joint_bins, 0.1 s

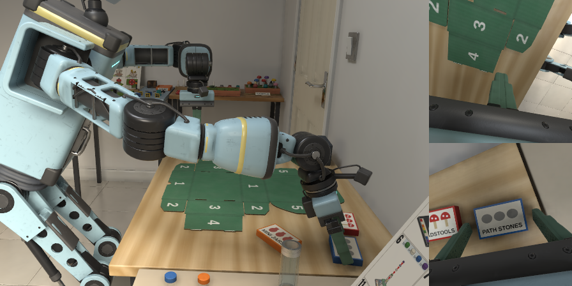R joints 94 50 -67 51 68 -61 18, 674 -550 25, 40 -13 -91, -29 -96 1, 106. L joints 117 19 -90 110 89 -89 -3, 417 26 120, 1 0 -100, -100 6 -1, 0. Torso joints 401. Base. Camera 326 -1192 437, 12 95 -29, 99 -12 2

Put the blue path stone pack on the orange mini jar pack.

128 127 128 126 128 129 127 246 128 128 128 128 128 128 128 0 128 128 128 128
